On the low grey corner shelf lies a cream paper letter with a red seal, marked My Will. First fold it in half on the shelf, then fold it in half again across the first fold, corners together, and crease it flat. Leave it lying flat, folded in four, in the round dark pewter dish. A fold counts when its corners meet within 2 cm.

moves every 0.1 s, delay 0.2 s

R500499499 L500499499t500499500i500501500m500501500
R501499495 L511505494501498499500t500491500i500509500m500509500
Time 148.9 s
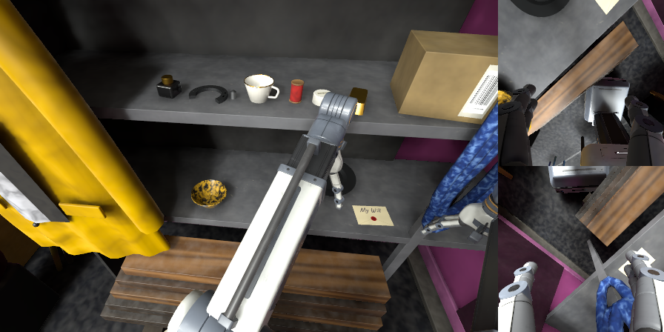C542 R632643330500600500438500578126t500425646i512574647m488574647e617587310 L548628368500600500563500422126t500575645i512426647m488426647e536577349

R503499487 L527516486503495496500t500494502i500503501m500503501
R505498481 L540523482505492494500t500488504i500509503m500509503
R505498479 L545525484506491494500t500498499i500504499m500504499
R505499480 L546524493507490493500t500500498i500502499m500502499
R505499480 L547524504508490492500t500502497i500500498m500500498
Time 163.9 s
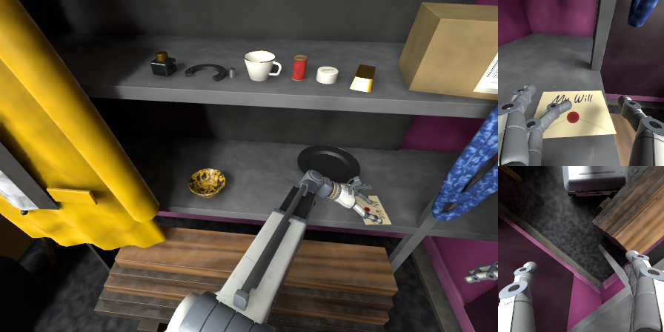C542 R637642299499600500438500579126t500425646i512574647m488574647e619587283 L607671388592538494493500400095t500565646i512426646m488479647e539642371

L501507499
L500504499
L500501498
L499501490502500500500
L498502483505500500500
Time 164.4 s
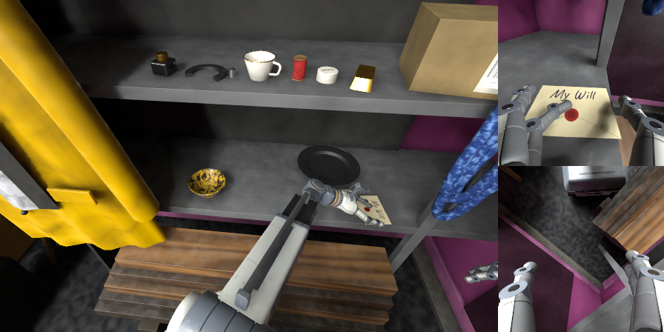C542 R637642299499600500438500579126t500425646i512574647m488574647e619587283 L608675388593537500499500400095t500565646i512426646m488479647e540646367

L497502479508501500500m500502499
L498503482512501501500m500505499
L498504486515500501500m500508498
L499504489517500501500m500510497
L499504490518500500500m500511497
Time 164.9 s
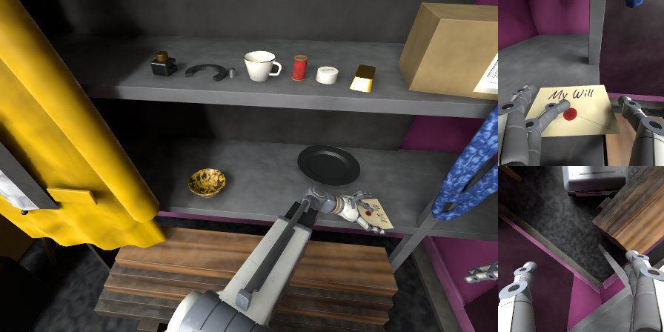C542 R637642299499600500438500579126t500425646i512574647m488574647e619587283 L607676382593537504499511401096t500565646i512426646m488476647e538646359

L499505490518501500500m500510497
L498505490518500500500m500508498
L499505491518500501500m500507499
L499505491518500501500m500505499
L499505492517501501500m500504500
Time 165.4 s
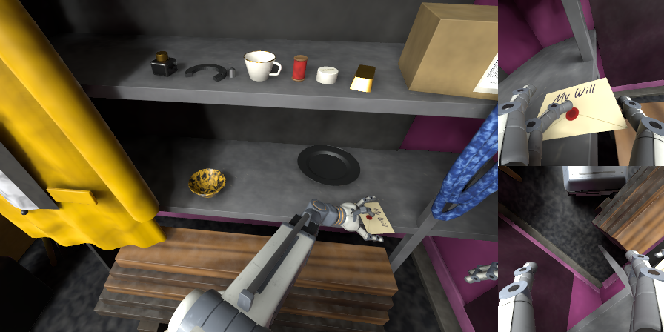C542 R637642299499600500438500579126t500425646i512574647m488574647e620587283 L607677378593533515500541409094t500565646i512426646m488480646e537649349

L499504494511501501500m500503500
Lm500504499
L500500498500500500500m500505498
L500500499m500506497
Lm500506497
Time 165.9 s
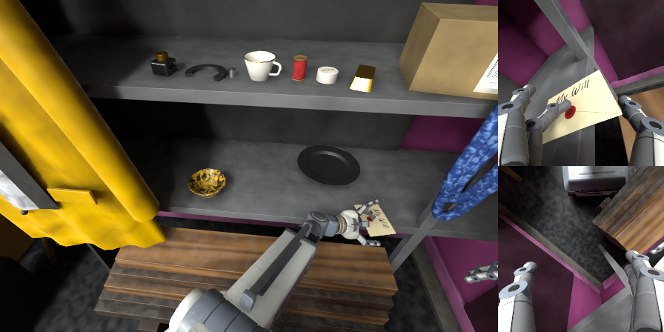C542 R637642299499600500438500579126t500425646i512574647m488574647e619587283 L606679375593530522499561421096t500565646i512426646m488478648e536651343

Lm500506497
Lm500507497
Lm500507498
Lm500507499
Lm500506501
Lt500483502m500506501
Lt500475503m500506501
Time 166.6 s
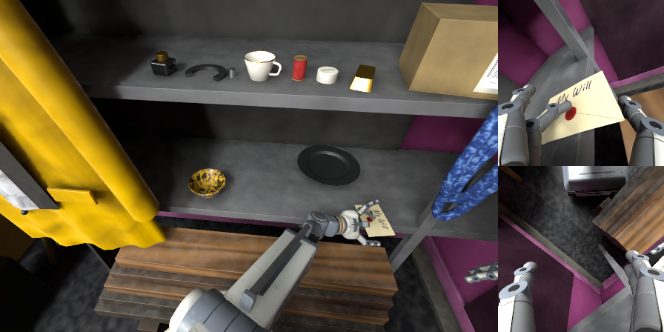C542 R637642299499600500438500579126t500425646i512574647m488574647e619587283 L606679375593530522499561420095t500565646i512426646m488479646e536651343

Lt500475502m500505500
Lt500476499
Lt500480497m500504498
Lm500503497
Lm500500497
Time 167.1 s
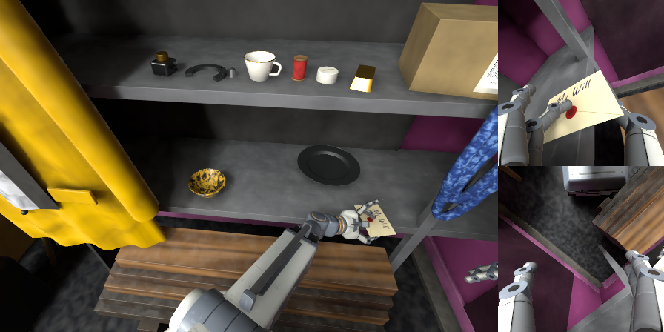C542 R637642299499600500438500579126t500425646i512574647m488574647e620587283 L606679375593530522499561420063t500532648i512426646m488479648e536651343

hold
Lm500501498
Lm500503500
Lm500504501
Lm500505502
Lm500507502
hold
L500500500497500500500m500508500
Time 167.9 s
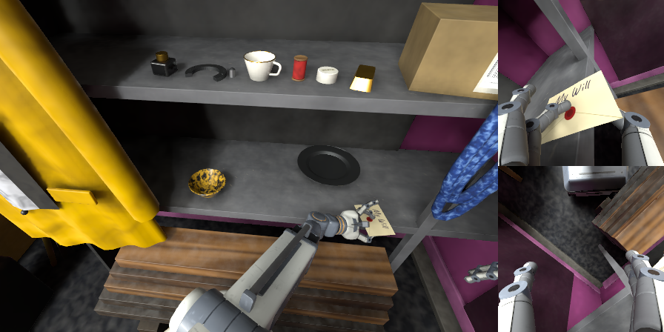C542 R637642299499600500438500579126t500425646i512574647m488574647e620587283 L606679375593530522499560420054t500523646i512426646m488478647e536651343

L501498500490499500500m500508498
L501497500483499500500m500505497
L501496500480499500500m500501497
L501496500479499499500m500499498
L500495501479499499500m500500497
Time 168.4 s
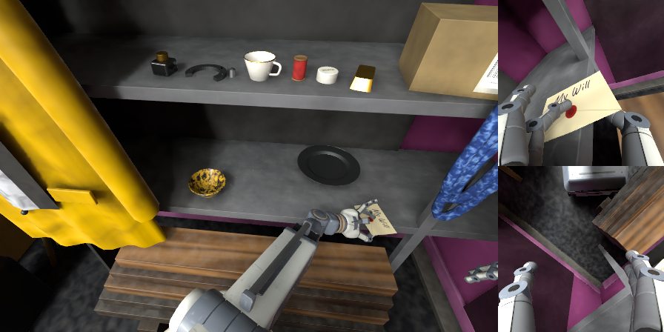C542 R637642299499600500438500579126t500425646i512574647m488574647e620587283 L606678375593532519500551414054t500523646i512426646m488479648e536650344

L500495502479499499500m500503497
L500495504479499500500m500506497
L500495506479500500500m500509499
L500496508479500499500m500509501
L500496509479500499500m500507502
